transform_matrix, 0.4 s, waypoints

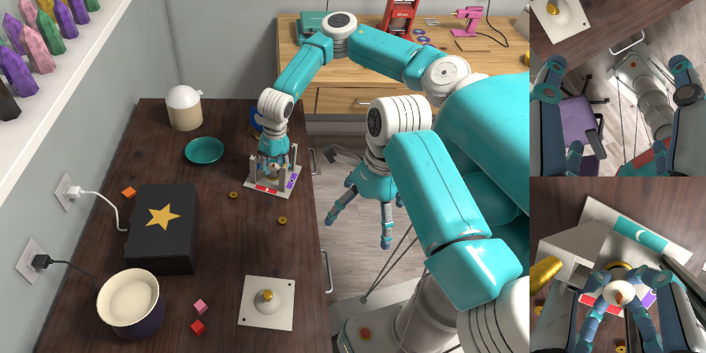R 415 -401 46, 0 0 -100, -56 83 0, 27, tips 0 -19 123, 21 0 123, 0 22 123, -21 0 123. L 349 -60 244, 0 0 -100, 0 -100 0, 126, tips 0 73 123, 73 0 123, 0 -73 123, -73 0 123. Camera 650 272 775, -20 -65 -73, -96 29 1
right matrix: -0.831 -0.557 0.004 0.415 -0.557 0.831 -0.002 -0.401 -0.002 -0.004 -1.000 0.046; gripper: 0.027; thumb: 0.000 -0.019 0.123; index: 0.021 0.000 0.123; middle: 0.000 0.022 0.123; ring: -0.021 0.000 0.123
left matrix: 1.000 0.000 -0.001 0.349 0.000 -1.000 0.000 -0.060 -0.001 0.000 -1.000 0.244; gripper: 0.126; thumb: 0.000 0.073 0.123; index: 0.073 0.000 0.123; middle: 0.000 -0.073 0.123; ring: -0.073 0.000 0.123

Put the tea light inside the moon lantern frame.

right matrix: -0.829 -0.560 0.003 0.416 -0.560 0.829 -0.002 -0.401 -0.001 -0.004 -1.000 0.038; gripper: 0.013; thumb: 0.000 -0.002 0.114; index: -0.001 0.000 0.111; middle: 0.000 -0.002 0.111; ring: 0.001 0.000 0.111
